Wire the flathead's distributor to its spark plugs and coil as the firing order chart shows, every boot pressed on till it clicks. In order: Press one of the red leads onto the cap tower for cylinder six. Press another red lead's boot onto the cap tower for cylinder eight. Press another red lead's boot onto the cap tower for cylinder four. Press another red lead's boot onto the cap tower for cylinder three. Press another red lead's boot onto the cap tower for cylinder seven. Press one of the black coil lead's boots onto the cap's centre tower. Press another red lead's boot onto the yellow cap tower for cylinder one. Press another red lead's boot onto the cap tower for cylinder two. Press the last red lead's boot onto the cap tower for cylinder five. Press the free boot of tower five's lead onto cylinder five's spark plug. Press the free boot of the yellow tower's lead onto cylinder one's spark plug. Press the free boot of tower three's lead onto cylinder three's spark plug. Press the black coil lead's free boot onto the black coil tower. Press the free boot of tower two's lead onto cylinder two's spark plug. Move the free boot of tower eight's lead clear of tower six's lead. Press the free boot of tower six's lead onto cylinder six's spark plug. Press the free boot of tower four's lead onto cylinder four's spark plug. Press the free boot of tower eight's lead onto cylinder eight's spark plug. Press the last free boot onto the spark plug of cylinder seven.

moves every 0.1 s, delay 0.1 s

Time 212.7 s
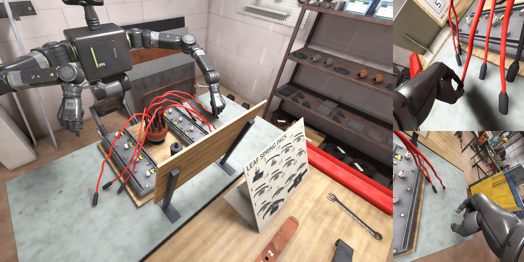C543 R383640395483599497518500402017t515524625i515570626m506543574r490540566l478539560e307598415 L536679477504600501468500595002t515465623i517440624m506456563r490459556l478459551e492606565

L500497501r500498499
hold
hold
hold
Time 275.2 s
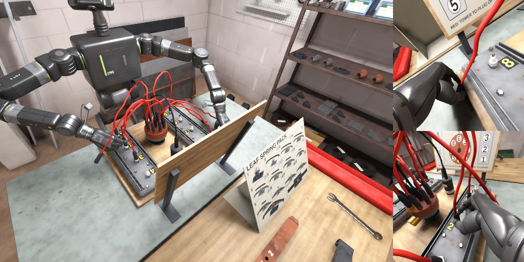C543 R420664404546572552577497436002t515535623i516560624m507545563r490543556l478542551e303611401 L537684434483598488443500582007t515470624i516438624m507457574r490459565l479461559e510614532

Lt501492498i501507498m500500498r500500499l500500499
Lt502481493i503518493m500500497r500500497l500500498
Lt504469485i506531484r500500497
Lt503469486m500500497r500500497l501500497
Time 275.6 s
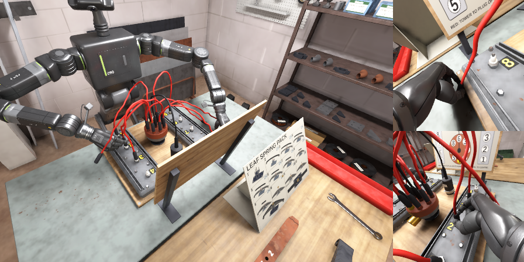C543 R420664404546572552577497436002t515535623i516560624m507545563r490543556l478542551e303611401 L537684434483598488443500582002t516466623i516441624m507457571r491459563l479461557e510615532

Lt503469486i506531484m500500497r499500497l501499498
Lm500500497l501499498
Lt504469485i506530484m500500497r500500497l500500498
Lm500500497l500500498
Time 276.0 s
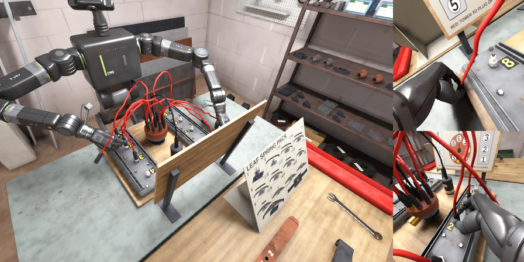C543 R420664404546572552577497436002t515535623i516560624m507545563r490543556l478542551e303611401 L537684434483598488443500582002t515467623i516442624m507457567r490459560l479460555e510615532

L500497501m500500497r500499497l500500498
L503492502
L505486504m500499498l500499498e502491504
L506484505
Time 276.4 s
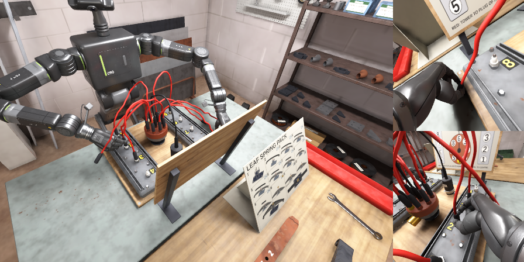C543 R420664404546572552577497436002t515535623i516560624m507545563r490543556l478542551e303612401 L538682435483598488443500582002t515466623i516442624m507456564r490459557l479460552e511613533

L505485505m500499498r500499499
L503489503
L502494502
hold
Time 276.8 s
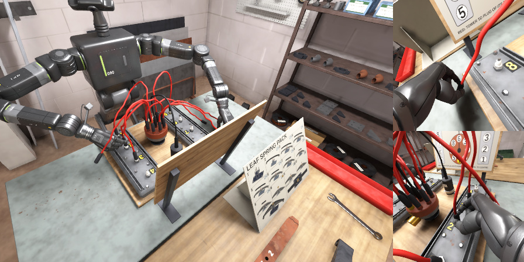C543 R420664404546572552577497436002t515535623i516560624m507545563r490543556l478542551e303612401 L540678436483598488443500582002t515466623i516442624m507455562r490458556l478459551e511611534

hold
L499499500
hold
L499497501
R498505502 L500488502499501501500
R498507502 L500475503498502502500
R498511502 L500459505497503504500
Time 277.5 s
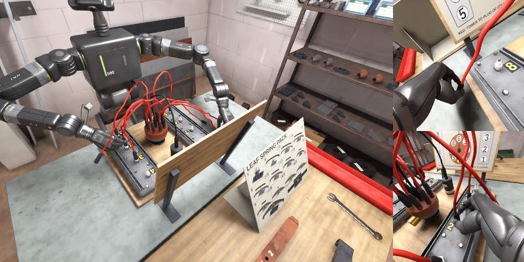C543 R420664404546572552577497436002t516535623i516560624m507545563r490543556l478542551e303612401 L540675436482598488444500583002t515466623i516442624m507455562r490458556l478459551e511610536

R497514502 L499448506497503505500
R497514502 L496443511497503506500e502481516
L490445515497504506500e501481521
Rt503532484i506468483 L483450523496505506500e500484530
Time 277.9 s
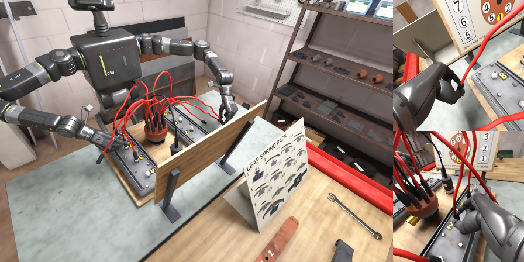C543 R420665404547572552576497436002t517535623i516560624m507545563r490543556l478542551e304612401 L539654440475596484448500585002t515466623i516442624m507455562r490458556l478459551e512603543

R498508503 L476456528497505506500
R498503502 L470463533498504505500
R499498502 L464472534498504505500
R499497502 L458483534497502505500
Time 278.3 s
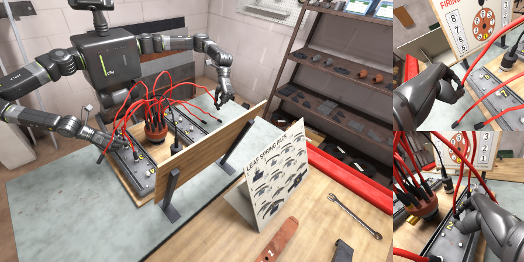C543 R420665404546572552577497436002t517535623i517560624m507545563r490543556l478542551e303612401 L528637451467593482453501588002t515466623i516442624m507455562r490458556l478459551e510599559

L453495532497500506500
L449507529497498506500
L448517522497496507500
L449525510496496510500
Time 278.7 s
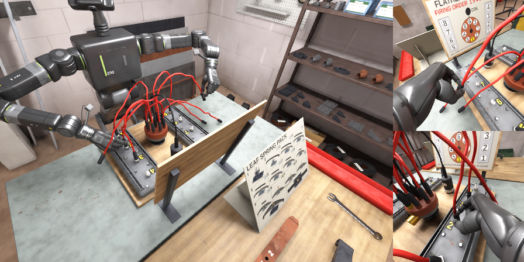C543 R420665404546572552577498436002t516536623i516560624m507545563r490543556l478542551e303612401 L509636463461589477452501588002t515466623i516442624m507455562r490458556l478459551e506601575

L451527499494498512500
L459529491492499513500e500507500
L467530487491500513500e503506492
L478528488493500511500e504508490
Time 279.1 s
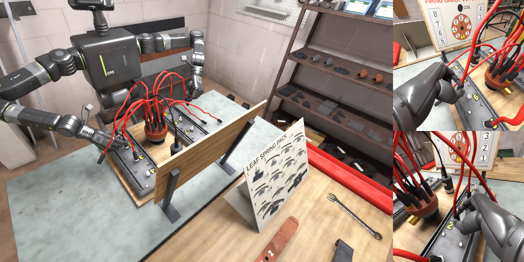C543 R420665404546572552577498436002t516536623i516560624m507545563r490543556l478542551e303612401 L489648462448579468449501586002t516466623i516442624m507455562r490458556l478459551e505604576

L488523493496500507500
L495516497498500503500
L498507500499500501500
L499501501499500500500
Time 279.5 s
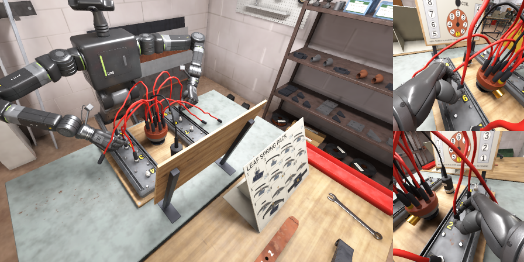C543 R420665404546572552577498436002t516536623i516560624m507545563r490543556l478542551e303612401 L485656459441572464449501586002t516466623i516442624m507455562r490458556l478459551e506607574

R499498501 Lt504466484i506532483r499499499l500499500
R499497501t505531485
R499496501 L499499500
hold
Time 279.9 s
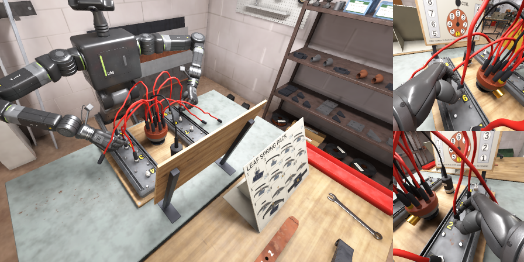C543 R420665404545572552577498436002t516536623i516560625m507545563r490543556l478542551e303612401 L485656459441572463449502586002t516466623i516441624m507455562r490457556l478458551e506607574

hold
hold
hold
hold
R499497501t503517494i503482493 L499504501
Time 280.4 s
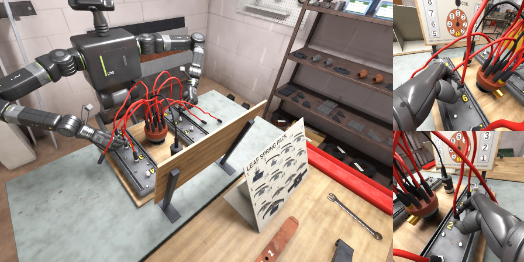C543 R420665404545572552577498436002t516536623i516560625m507545563r490543556l478542551e303612401 L485656458441572463449502586002t516466623i516441624m507455562r489457556l478458551e506607574

R499499501t500501500i500499500 L499509500
Rt500499500i500501500 L499510500
Rt500499500i500501500 L499510500
R500499501t500498499i500501499 L499510501
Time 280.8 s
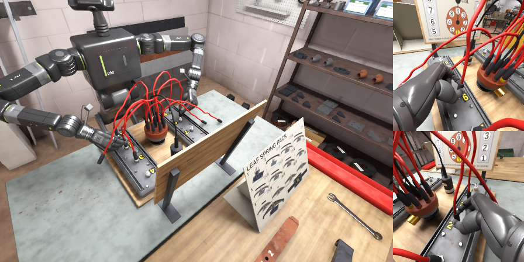C543 R420665404545572552577498436005t516534623i516563625m507545563r490543556l478542551e303612401 L484660458441572463449502586002t516466623i516441624m507455562r489457556l478458551e506608573

R499498500t500497500i500501500 L499509501
R493490496t500496500i500503500 L499509502
R485481491499500501500t500495500i500504500m500500501r500499501l500500501 L499510502
R476474486497501503500t500494501i500506500m500499505r500498504l500499504 L499509501
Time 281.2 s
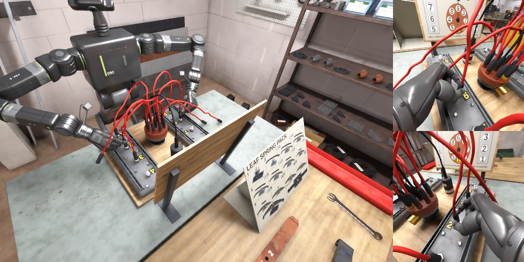C543 R417661402545573552577498436011t516530623i516566625m507545563r490543556l478542551e300610402 L484664459441572463449502586002t516466623i516441624m507455562r489457556l478458551e506609573

R471473484494502506500t500495501i499504500m500498507l500499503 L499505501
R468473483491504509500i499501500m500498508r500498506l501498505
R467476482489505512500m500500506r500499504l500500503
R467481478488506513500t500499500r500500504l500500503
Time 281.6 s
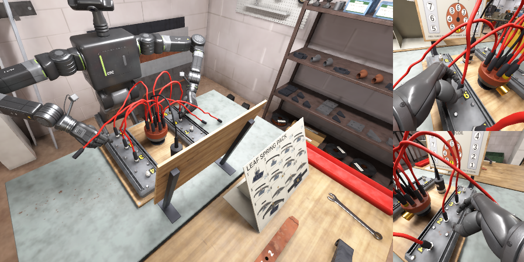C543 R404651395538583540573499432016t515525624i515570625m507543572r490540562l478540556e291604409 L484664458441572463449503586002t516465623i516441624m507455562r489457556l478458551e506609572

R468488474488506514500r500500502l500500502
R470497470488506514500m499500502r500500502
R474504469488505513500r500500502
R480506473490504511500r500500502l501500501
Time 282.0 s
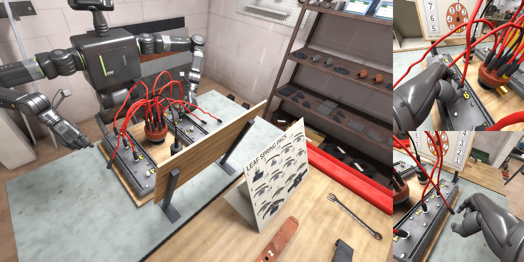C543 R390649382524595522567500426017t515525624i515570625m506543574r490541565l478540558e287602413 L484664458441572463449503586002t516465623i516441624m507455562r489457556l478458551e506609572

R486506481493503508500
R492503488496502504500
R497501494498501502500l500499501
hold
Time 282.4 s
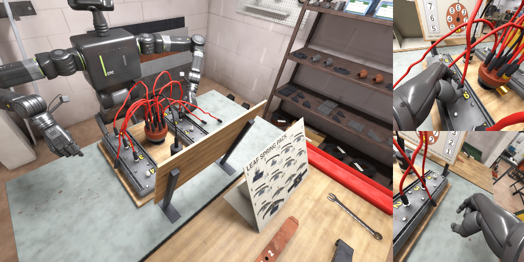C543 R386651376517597514565500424016t515525624i515570625m506543574r490541566l479540559e287602413 L484664458441572463449503586002t516465623i516441624m507455562r489457556l478458551e506609572

hold
hold
hold
hold
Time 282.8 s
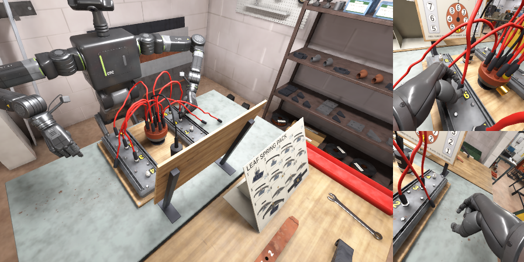C543 R386651376517598514565500424016t515525624i515570625m506543574r490540566l479539560e287602413 L484664458441572463449503586002t516465623i516441624m507455562r489457556l478458551e506609572

R502500500
hold
hold
R501500500
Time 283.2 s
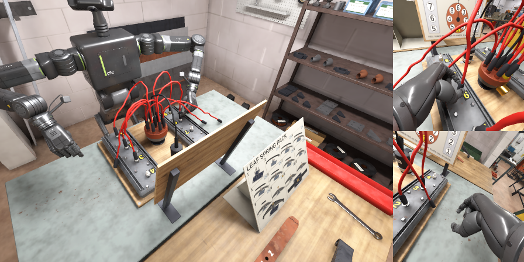C543 R386651376517598514565500424016t515525624i515570625m506543574r490540566l479539560e287602413 L484664458441572463449503586002t516465623i516441624m507455562r489457556l478458551e506609572

hold
R502500500
R506505499501499499500 L499506502
R513510499502498498500 L499508502
R520517498503497497500 L499512502
R526522497503497497500 L499515502
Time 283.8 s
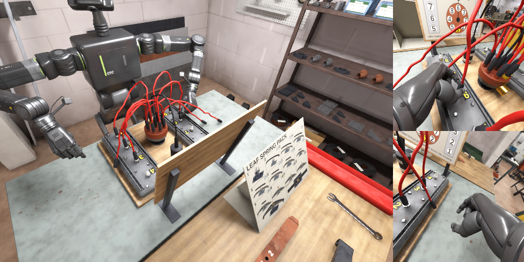C543 R390654376519597516566500425016t515525624i515570625m506543574r490540566l479539560e290604409 L484664458442572462449503586002t517465623i517441624m507455562r489457556l478458551e506609572

R529525497503496496500e521506482 L499515503
R529525497503496496500
R528523497503496496500
R527523498503496497500 L498509502
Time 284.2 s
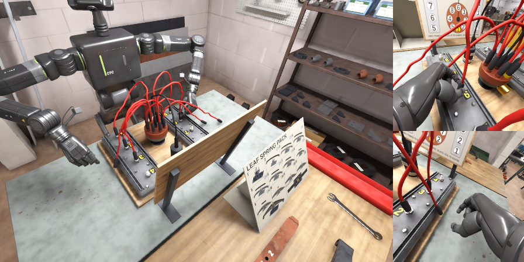C543 R401664375523595522570500429017t515525624i515570625m506543574r490540566l479539560e300607402 L484665458442572462449504586002t518465623i517441624m507455562r489457556l478458551e506610572

R522518502502497497500 L498504502
R515511505 L499499501
R507505505 L499498501
R503500503500500500500
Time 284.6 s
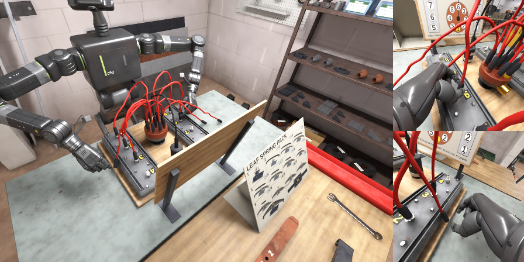C543 R409671376525593526573500432017t515525624i515570625m506543574r490540566l479539560e305610399 L484665458441572463449502586002t516465623i516441625m507455562r489457556l478458551e506609572

Li506534482
hold
L499498501
L499497501
hold
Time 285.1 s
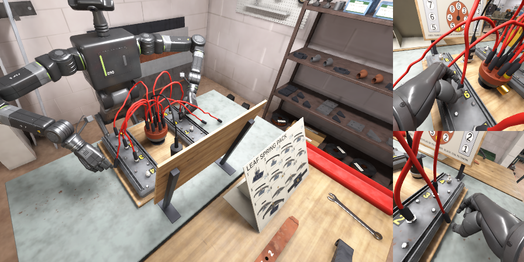C543 R410671377524593526573500432017t515525624i515570625m506543574r490540566l479539560e305610399 L484665459441572463449502586002t516465623i516441625m507455562r489457556l478458551e506609572

hold
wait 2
R498499501
hold
hold
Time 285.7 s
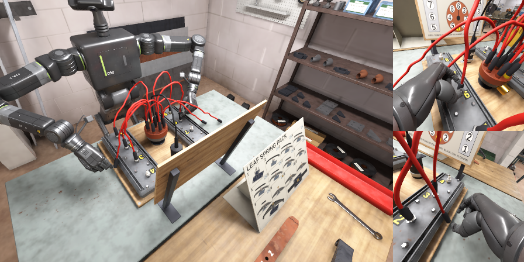C543 R409671377524593526573500432017t515525624i515570625m506543574r490540566l479539560e305610399 L484665459441572463449502586002t516465623i516441625m507455562r489457556l478458551e506609572

hold
R503501506 L499498501t502482494i503519493
R506504511499500500500 L499499501t500499500i500501500
R508505512 Lt500501500i500499500
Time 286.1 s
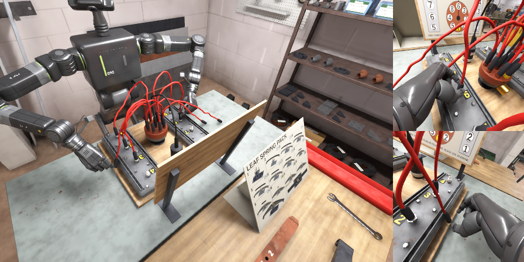C543 R411672379524594525573500432017t515525624i515570625m506543574r490540566l479539560e306610399 L484665459441572463449502586003t516466624i517440625m507455562r489457556l478458551e506609572

R508505510 Lt500501500i500499500
R508504509 Lt500502499i500499499
R507504508t500501500i500499500 L500498501t500503499i500499499
R504502505t500504500i500497500 L506492504t500506500i499495499m500501504r500501504l501502502
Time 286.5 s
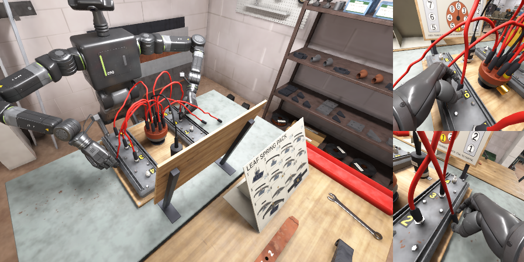C543 R414674382524594525573499432016t515525624i515569625m506543574r490540566l479539560e308612398 L484664459441572463449502586007t515468623i516437625m507455562r489457556l478458551e506609572

Ri500494500 L514484509t500505501i499495500m500501507l500501502
Ri500491500 L524480517502499497500t500505501i499493500m500501508l501502505
Rt500503500i500496500 L531480524504498494500i500497501m499500506r501503504l500500504
Ri500496500 L536486529507497491500m500500502r501502504l500501502
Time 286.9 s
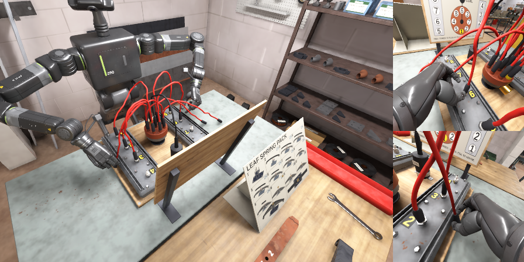C543 R414675383524594525573499432009t515529624i516562625m506543574r490540566l479539560e308612398 L493658465445575464448502585016t515474624i515430625m507457570r490459561l478460556e503606580

Rt499503500i500496500 L540492531509496489500t500501500m500500502l500500502
Rt499503500 L544497529510496488500m500500502r500500502
R499499499t500503500i501496500 L546502524510496488500r500500502
R497494497t501506499i501494498m500500499 L548507518510496487500m500500502l500500502
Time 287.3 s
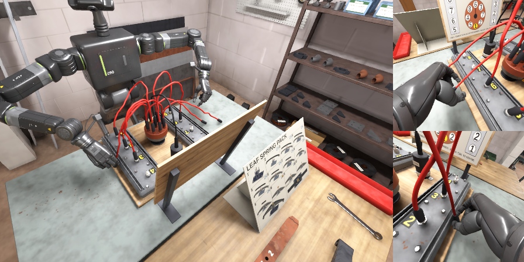C543 R414674383524594525573499432006t515531624i516560626m506543575r490540566l479539560e308612398 L512657478460587473443499582016t515475624i516430626m506457573r491460564l478460557e500604586

R495487494t502520493i503480492m500500497r500500497l501501498 L549512513510496487500r500500502
R494485493t504532485i506469483 L549515508509496487500l501501502
R494486493t505535483i507467482m500500497r500500497l501500497 L549516505509496487500e509500485
R496491496t505535483i507466481m500500497r500500497l500500497 L549518503510495487500e511500479
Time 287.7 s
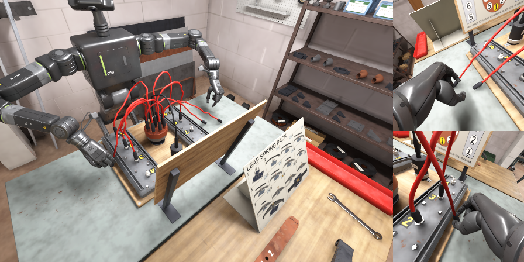C543 R412669380524594525573499432002t515533624i516558625m506543572r490540563l479540558e306610399 L533663482478596483438499579016t515475624i516430626m507457574r491460566l479461560e502604582

R498495498m500500497r500500497 L546520500510495487500
Rm500500497r500500497l500500498 L534525492509496487500
Rm500500497r500500497l501501498 L519528483508496488500
L504524481506497492500
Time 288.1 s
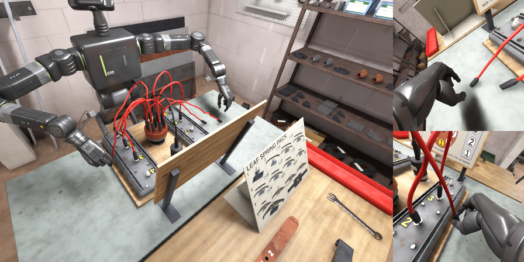C543 R412668380524594525573499432002t515534624i516558625m506544568r490540560l479540554e306610399 L548673480495600496433500574016t515475624i516430626m507457574r491460566l479461560e507606572

Rm500500497r500501497l500501498 L496517485503499495500
L494510492
R499499501m500500497l500500498 L496504496500500499500
L498500499
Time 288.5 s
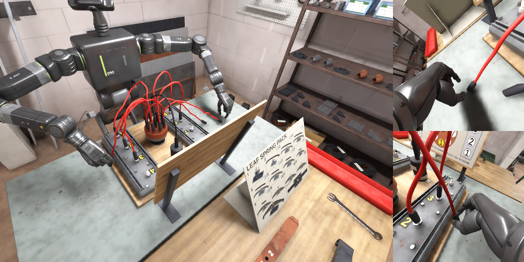C543 R412668380524594525573499432002t515534624i516558625m506544565r490541557l479541552e306610399 L547678476499600499432500574016t515475624i516430626m507457574r491460566l479461560e508608567

Rm500501498r499501499l500501499
hold
hold
hold
R499490501500501501500 L496503498500503500500
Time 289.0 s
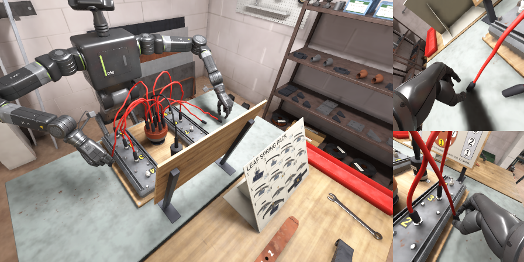C543 R412668380524594525573499432003t515534624i516558625m506545563r490542556l478542551e306610399 L547679476499600499432500574016t515475624i516430626m507457574r491460566l479461560e508608567

R499478502499501502500 L492507496500507500500
R500462504498501502500 L490510495500507500500
R499452505497500503500 L491510495500504500500
R499444505496500503500e500484499 L491509494500502500500
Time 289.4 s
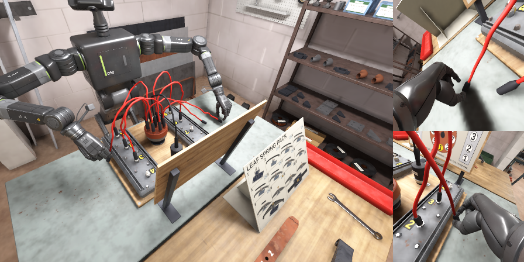C543 R411655381522595522572500431003t515534624i516558625m506545563r490542556l478542551e305607399 L544682474499600499438500579016t515475624i516430626m507457574r491460566l479461560e509609566

R499443506497500503500e505483497 L492507495t500499501i500504500
R500442506497500504500e509483495 L495504497t500497501i500505500
R501443506497500504500e513484493 Lt500496500i500506499
R505441505496499504500 Lt500494500i500506500
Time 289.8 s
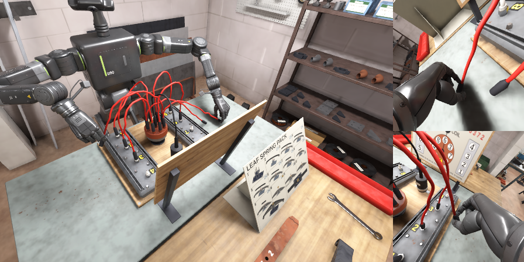C543 R411631383517597517572500430003t515534624i516558625m506545563r490542556l478542551e307600398 L542684472499600499439500579012t515473625i516435626m507457574r491460566l479461560e509610564

R509443505495498504500 Lt500494500i500505500
R515445504494496505500 Li500504500
R521447503494495506500 Lt500495500i501506500
R526448502493494506500 Lt500492497i501509497l500500499
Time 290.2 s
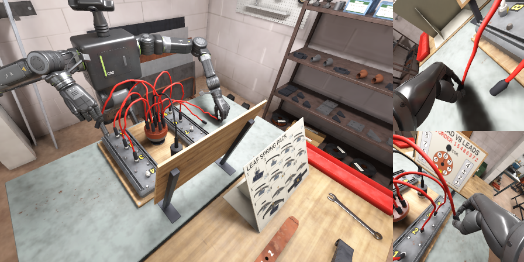C543 R417609384510599510575499434003t515534624i516558625m506545563r490542556l478542551e320591393 L542684472499600499439500579005t515468625i516439626m507457574r491460566l479461560e509610564

R530451500493493505500e545469494 L500499501t502479492i504522491m500500498r500499498l500500498
R535461492496491503500e544473497 L502493502t504466484i506533482m500500497r500500497l500500497
R538474482501489501500 L504486504t505464482i506534481m500500497l501500497
R535499472507489497500 L504483504i505535480m500500497r500500497
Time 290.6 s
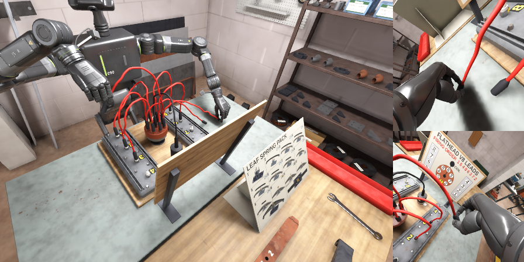C543 R431593381503600506583501444003t515534624i516558625m506545563r490542556l478542551e339581391 L543682473499600499439500579001t513466624i517441625m507457571r491460564l479461557e509609565

R530519465511490493500 L503484503t507465483m500500497r500500497l501499498
R523537464514492491500 L501488501t508466483m500500497l500500498
R518544468514494490500 L500493501m500500497r499500497l500500498
R514549476514497490500 Lt509465483m500500497l500500498
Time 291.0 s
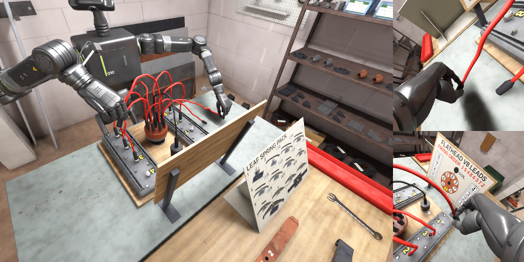C543 R443605368511596525589501455003t515534624i516558625m506545563r490542556l478542551e348591389 L544678474499600499439500579001t513465624i517441625m507457568r491460560l479461554e508608567

R511553483514499490500e502535497 Lm500500497r500500497l500499498
R508556492514501491500e496536499
R506557497513502491500e495537500 Lm500499498r500499498l500499498
R504557500513503492500t506534483r500501499e496537501
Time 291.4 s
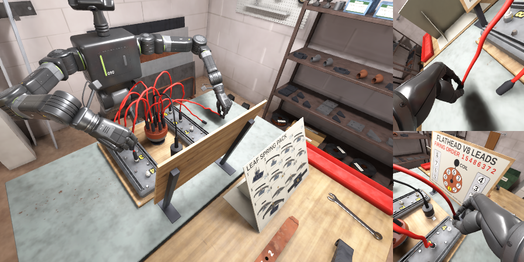C543 R448628364523587544589499455003t515534624i516558625m506545563r490542556l478542551e348606388 L544678474499600499439500579001t513465624i517441625m507456565r491460558l479460552e508608567

R504555500512503493500
R506552501512503493500 Lt509465483m500499498r500498499l500499499
R508544503510503493500
R508535503507502495500
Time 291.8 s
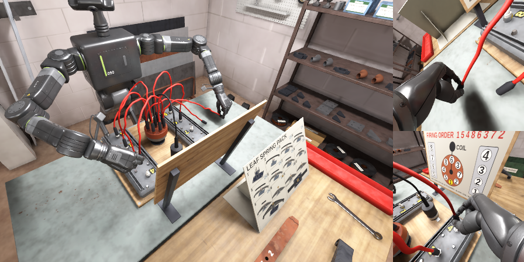C543 R451649365533576557587498451003t515534624i516558625m506545563r490543556l478542551e348620390 L544678474499600499439500579002t514465624i517441625m507455563r490458556l478459551e508608567

R507524503504501497500 Lr499498499
R504513502502501499500
R501506502
R500501501
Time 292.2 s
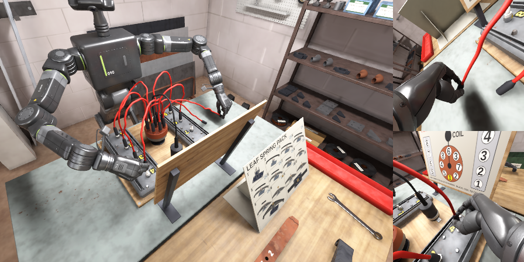C543 R453656365535572559587498450003t515534624i516558625m506545563r490543556l478542551e350625391 L545678474499600499439500579002t514465624i517441625m507455562r490457556l478458551e508608567

Lt510465483i507534481
hold
hold
hold
